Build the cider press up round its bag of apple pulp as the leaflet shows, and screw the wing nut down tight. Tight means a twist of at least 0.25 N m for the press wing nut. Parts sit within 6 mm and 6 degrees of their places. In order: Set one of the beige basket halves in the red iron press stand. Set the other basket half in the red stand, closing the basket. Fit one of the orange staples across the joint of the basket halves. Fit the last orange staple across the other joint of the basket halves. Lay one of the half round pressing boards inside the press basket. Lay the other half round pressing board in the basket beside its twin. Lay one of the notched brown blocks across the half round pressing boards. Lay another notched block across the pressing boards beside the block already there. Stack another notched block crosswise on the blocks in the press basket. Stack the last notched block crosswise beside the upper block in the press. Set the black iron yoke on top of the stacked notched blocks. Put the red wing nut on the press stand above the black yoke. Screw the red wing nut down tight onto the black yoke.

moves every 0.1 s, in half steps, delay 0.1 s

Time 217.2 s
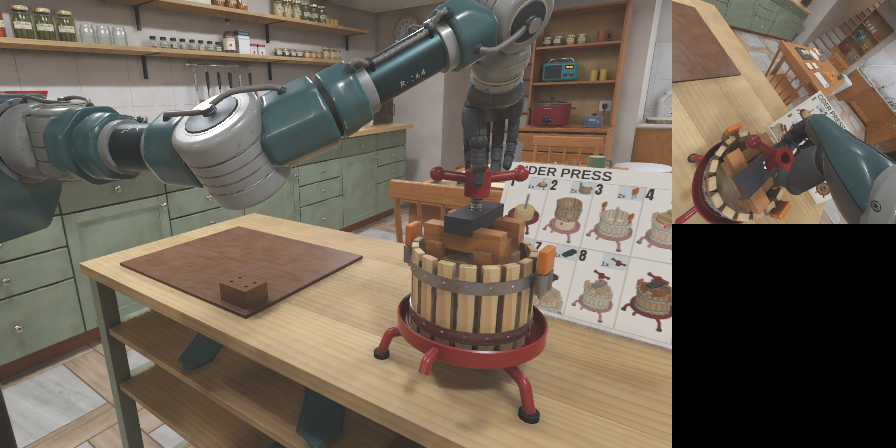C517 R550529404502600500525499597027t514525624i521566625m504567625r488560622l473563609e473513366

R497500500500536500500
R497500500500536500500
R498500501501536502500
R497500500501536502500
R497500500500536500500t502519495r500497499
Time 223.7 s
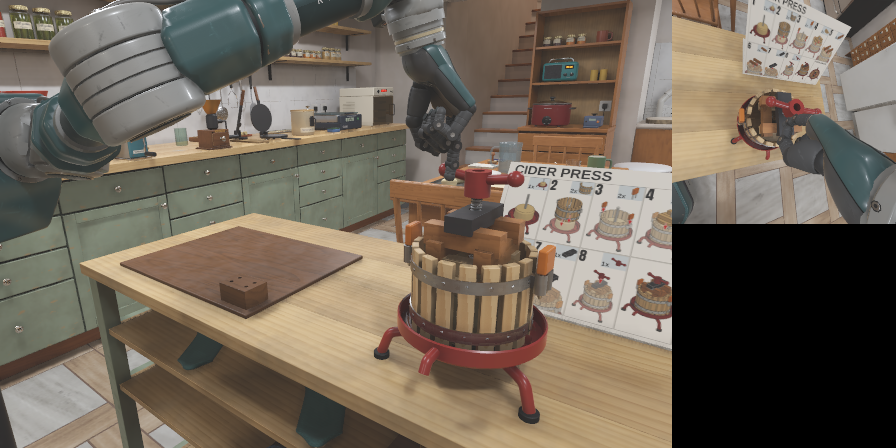C517 R527523396464593491590538522000t533578595i529610622m505540564r490537559l478538555e457496351

R532500556
R552498546
R572500526
R575500493
R564500462
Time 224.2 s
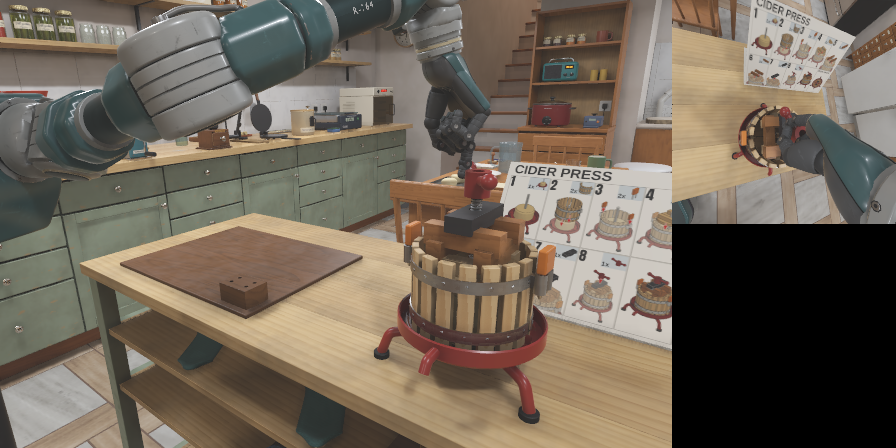C517 R537524406463593491590538522000t533578595i529607623m505540564r490537559l478538555e467495361

R536500435i500503498
R507500422
R475498424i499503499
R446498438i498501500
R426500468
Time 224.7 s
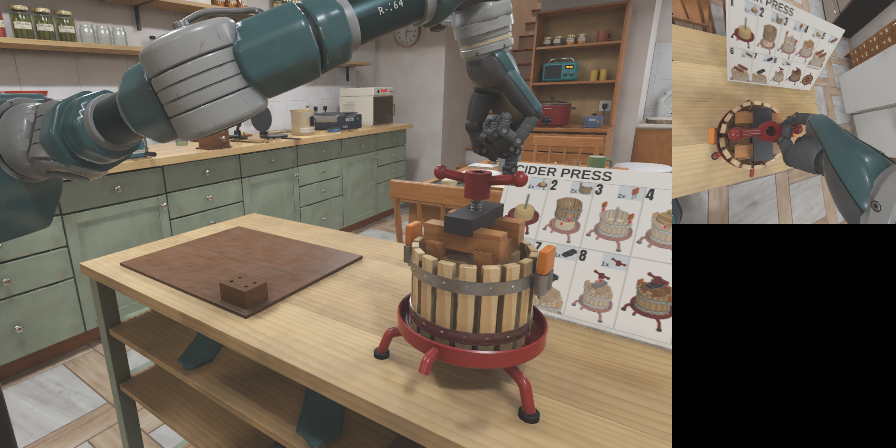C517 R545525392463593491590538523000t533578595i530612620m505540564r490537559l478538555e467496362

R418502501i498497501
R429502536i499496501
R448500564
R480500580i501497501
R514500582i501497501
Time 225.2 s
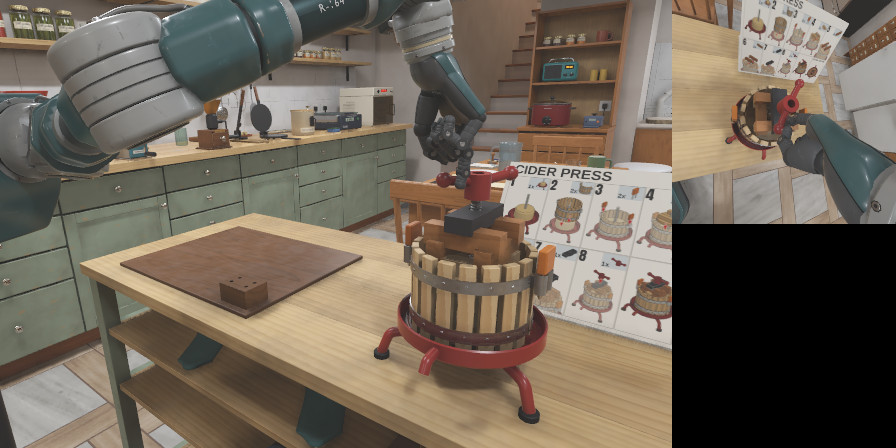C517 R528525393464593491590537522000t533578595i527611620m505540564r490537559l478538555e456497350

R543500567i502497501
R567500542
R574500509
R571500474502500499500
R549500445i501503500
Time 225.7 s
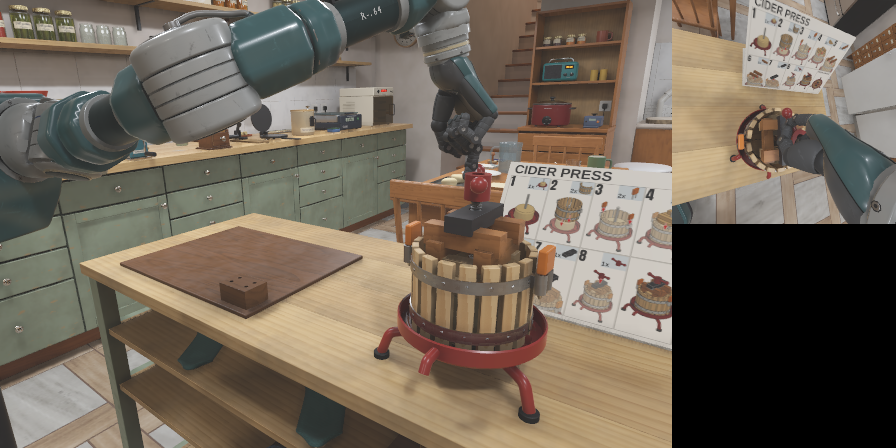C517 R540525406463592491590538522000t533578595i529605623m505540564r490537559l478538555e468497363

R522500426i500504499
R491500422i500505499
R459498428i499504499
R434500455
R419500486i498501500
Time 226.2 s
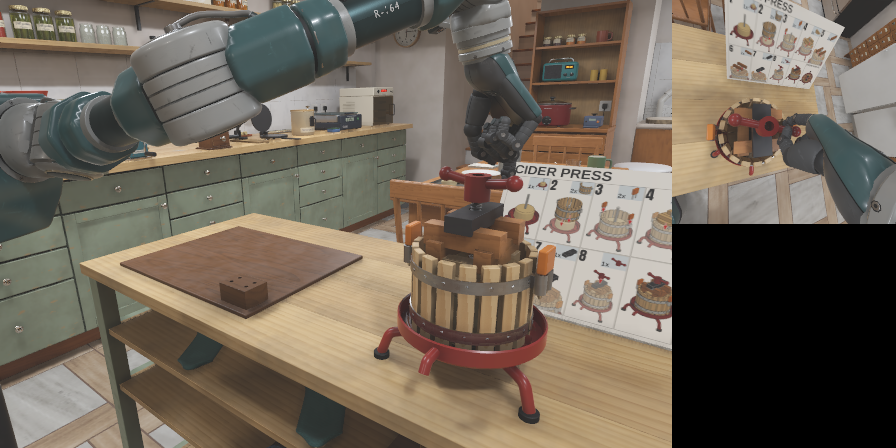C517 R544526390464593491590537523000t533578595i531613621m505540564r490537559l478538555e465497359

R423502521
R439502551
R465502574i500497501
R497500582i501497501
R529500575
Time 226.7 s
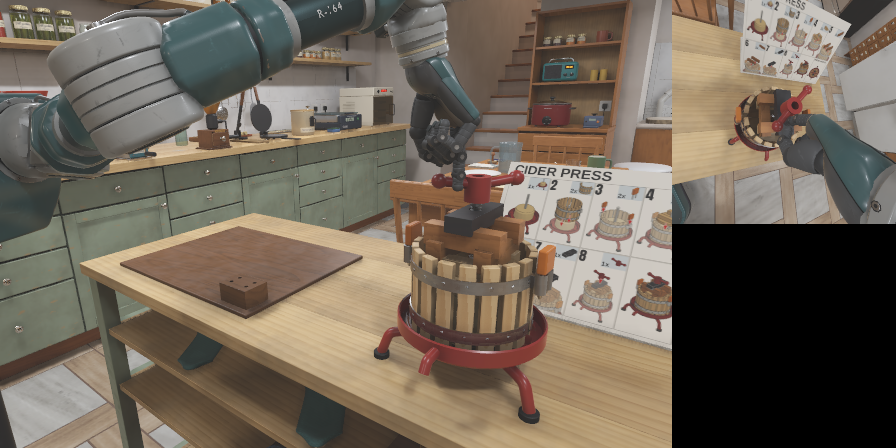C517 R528526395464593491590537522000t533578595i527614620m505540564r490537559l478538555e457498350

R558500557i502499500
R572500526i502499500
R576500491i502499499
R560500457
R538500434i500502499
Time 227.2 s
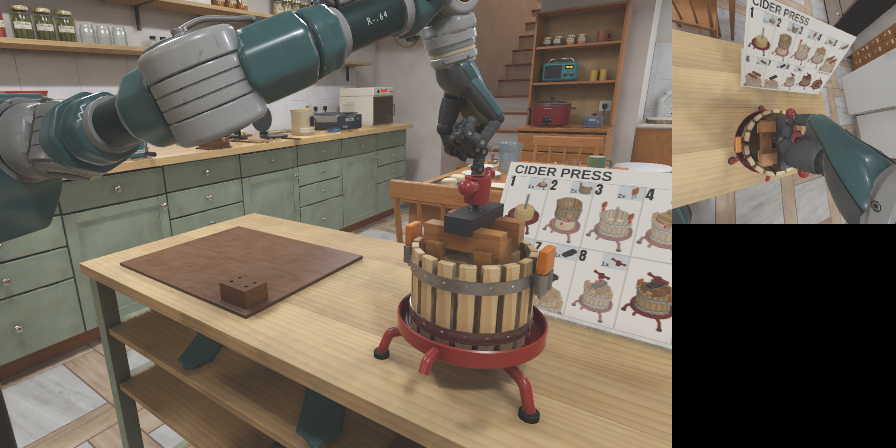C517 R542526406463593491590538523000t533578595i530607622m505540564r490537559l478538555e469498364

R507498422i499500500
R474498422i498500500
R443500441
R424500469i497499501
R419500506
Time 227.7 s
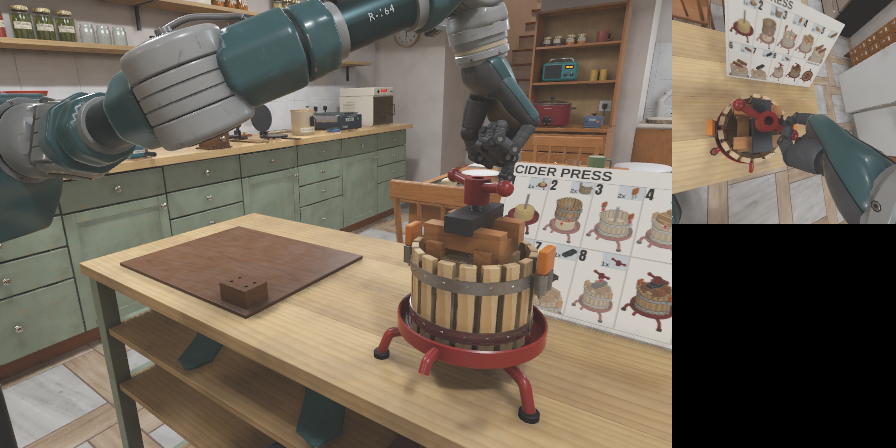C517 R542527388464593491590537522000t533578595i530609621m505540564r490537559l478538555e464498357

R429502539
R451502565i500499501
R481502582
R516500581i502500500
R546500568
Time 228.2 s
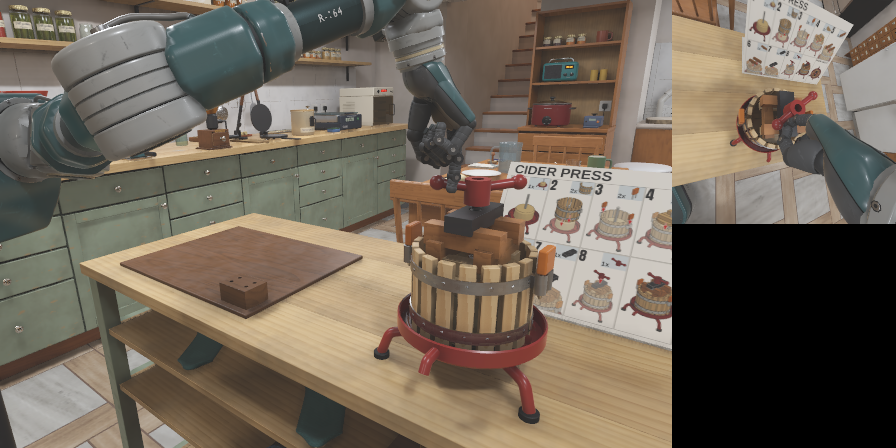C517 R528527397464593491590537522000t533578595i526609622m505540564r490537559l478538555e458498351

R566500538
R575500506i502503499
R570500473
R551500444
R520500427i500503499
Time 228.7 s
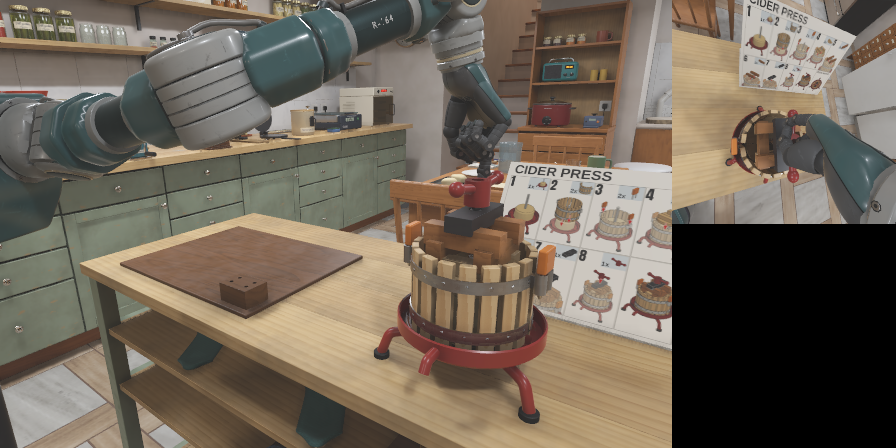C517 R544527404463593491590538523000t533578595i530609622m505540564r490537559l478538555e470498364

R487500420
R457498432
R432498453i498499500
R422500489i498498500
R422502523i498497501
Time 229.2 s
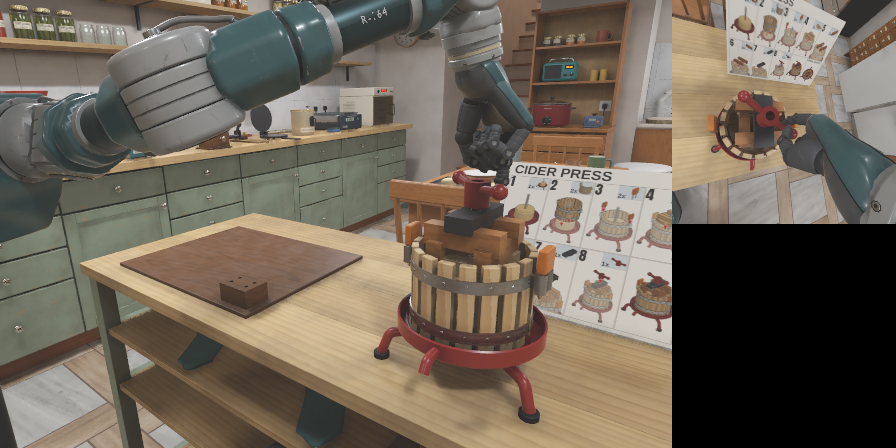C517 R540528388464593491590537523000t533578595i530614620m505540564r490537559l478538555e462499355

R441502555i499497501
R467502575
R500500580i501497501
R532500576
R558500554i502499501
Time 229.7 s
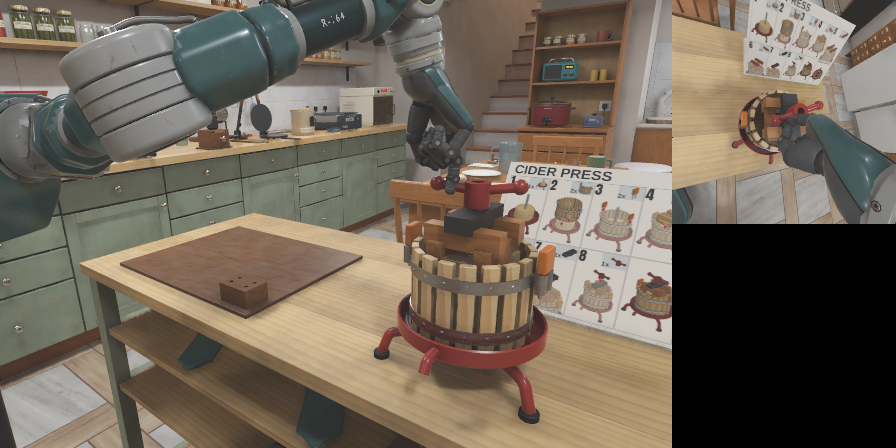C517 R528528400464593491590537522000t533578595i527609621m505540564r490537559l478538555e459499352

R574500525i502500500
R573500487i502502499
R559500455
R534500432i500504499
R503500420
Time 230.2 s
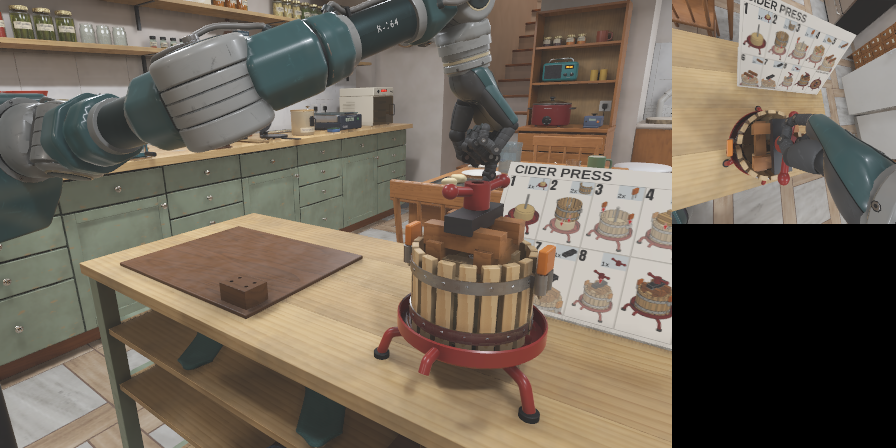C517 R545529403463593491590538523000t533578595i530607622m505540564r490537559l478538555e470499365

R472498426i498502499
R444498442
R429500469
R426502498
R440502520i499499501
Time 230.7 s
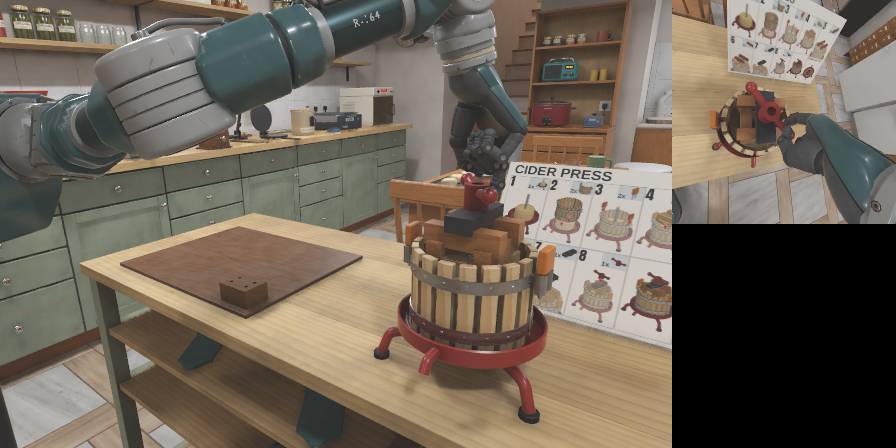C517 R538529387464593491590537522000t533578595i529612620m505540564r490537559l478538555e460499353

R459500529
R476500525i500498501
R489500516i500497502
Ri501497502
Ri501497501
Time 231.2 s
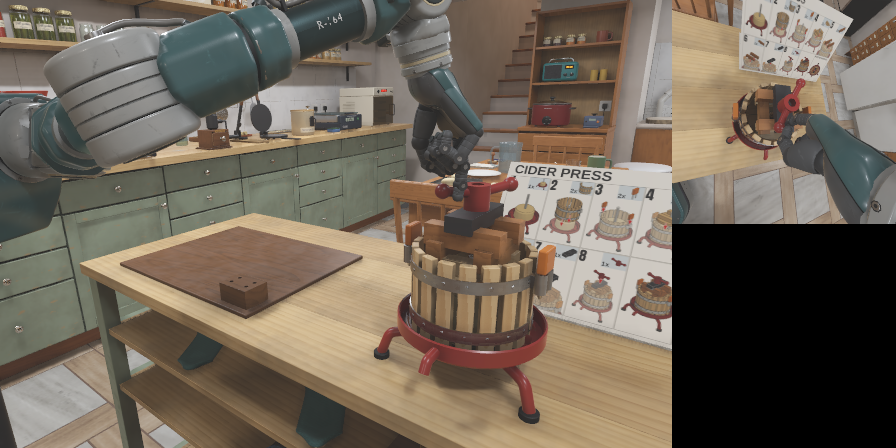C517 R528529391464593491590537522000t533578595i528611621m505540564r490537559l478538555e455500349

Ri502499500
R494498512
R488498527i501499500
R487498540i501499500
R494498542
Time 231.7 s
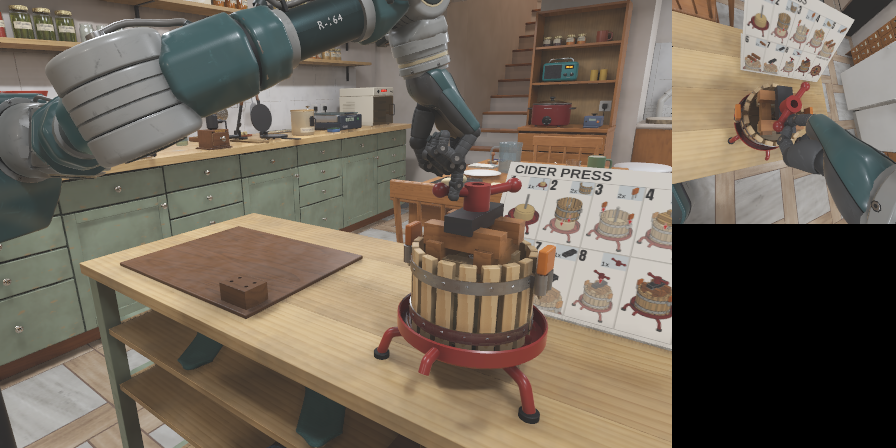C517 R528529393464593491590537522000t533578595i528609622m505540564r490537559l478538555e456500349

R502500539
R506500535i502501499
R507500532
R509500528i505504499
R508500524i505504499
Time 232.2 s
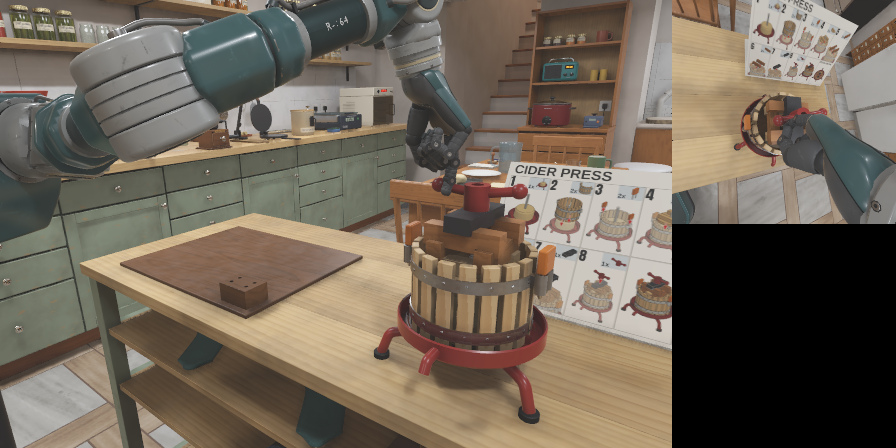C517 R528529401464593491590537521000t533578595i525605623m505540564r490537559l478538555e459499352

R508500521
R506500518i506507497
Ri509509497
Ri510512496
Ri511513496
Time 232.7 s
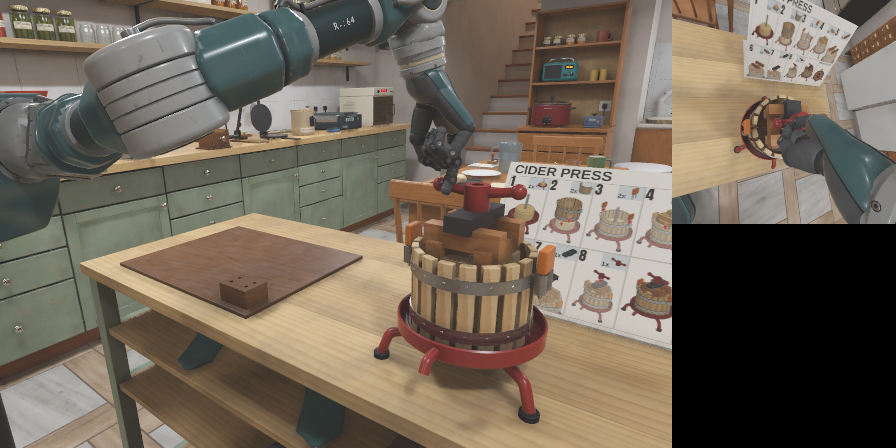C517 R529529402464593491591537520000t533578595i523599624m505540564r490537559l478538555e461499354

Ri512514495
Ri511515494
Ri511515494
R500500513i512516493
R498500507i513517493
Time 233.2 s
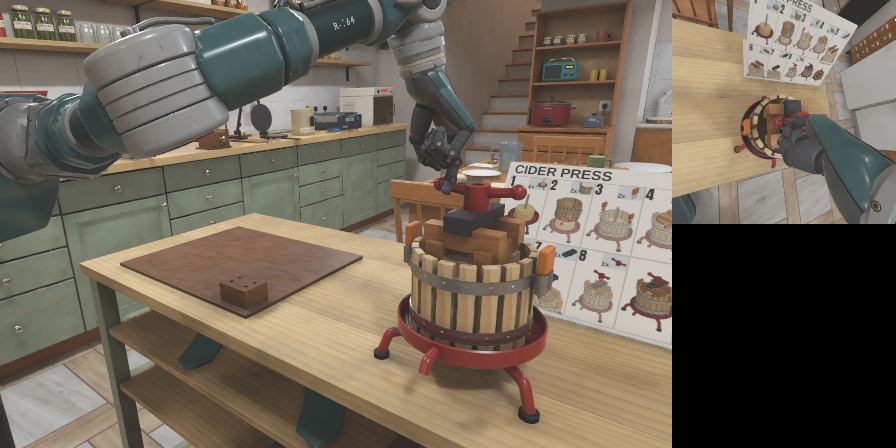C517 R529529402463593491591538520000t533578595i524601624m505540564r490537559l478538555e461499354

R492496499i514518492
R488486491i514518491
R486462488i514518490
R482430493i511516491
R472416499i510513492e491468502
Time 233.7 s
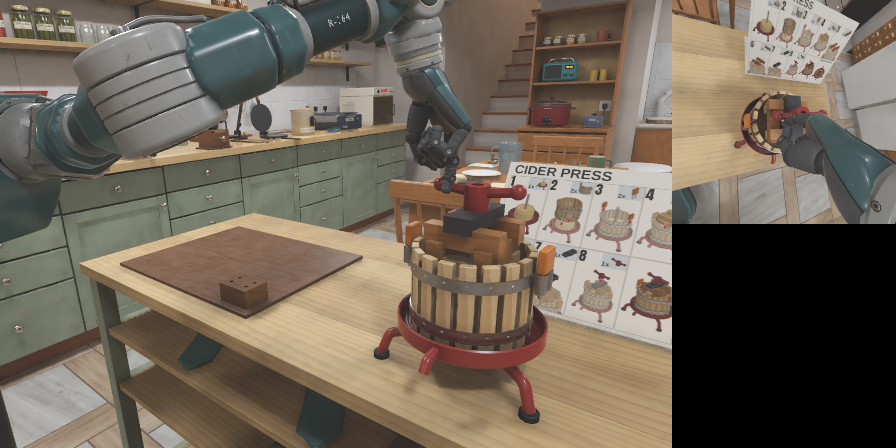C517 R527526400463592491590538521000t533578595i533611620m505540564r490537559l478538555e459498353

R459418498i496497502e480454497
R443426500i491489507e473460490
R430436507i491488507
R436454508i493492504
R453470508
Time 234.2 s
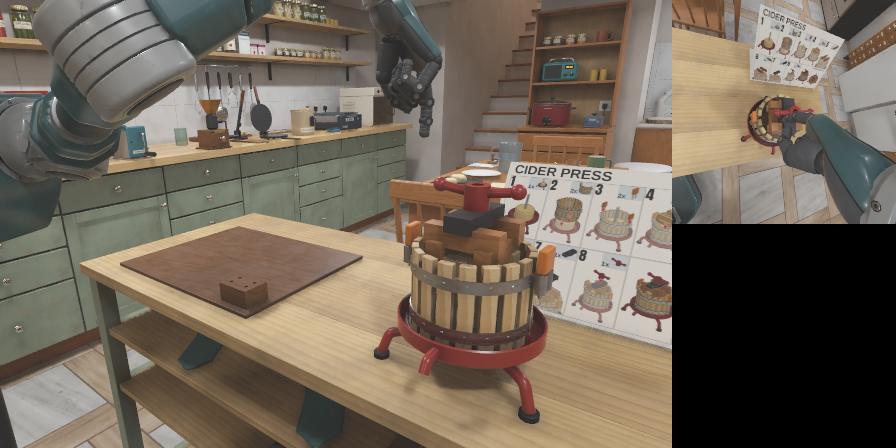C517 R516507400464593491590537522000t533578595i533614619m505540564r490537559l478538555e454489351

R474484505
R488492504
hold
hold
hold
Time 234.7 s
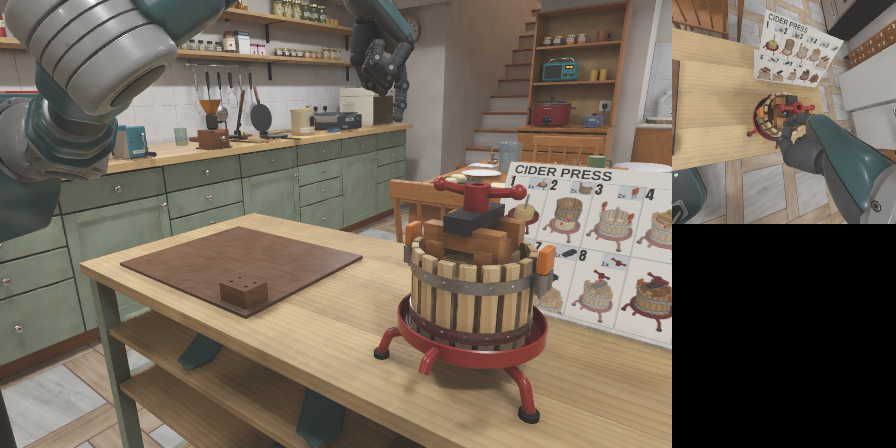C517 R509503400464593491590537522000t533578595i529610621m505540564r490537559l478538555e451488349

Rt500498502
Rt498485515i497499501m500499512r500499502l501499501
Rt493454530i495497502m500510540r500499528l502495514
Rt488431528i494498502m499541556r497527558l500505540
Rt486430513i495495503m499564544r497562556l495540551
Rt489458500i497495502m499553519r498562531l492571529
